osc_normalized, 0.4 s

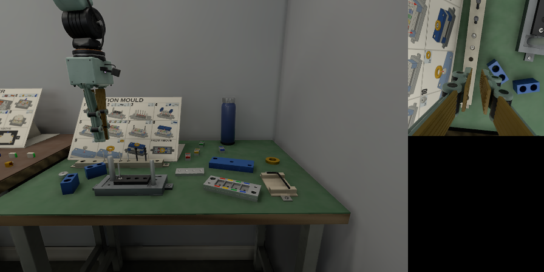R 761 -151 907, -2 -1 -100, -100 2 2, 17. Base. Camera 97 -494 1089, 96 -1 -28, -1 -100 -1

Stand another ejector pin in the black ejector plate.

[0.064, 0.051, -0.288, 0.000, 0.000, 0.000, 0.81, 0.000, 0.000, 0.000]
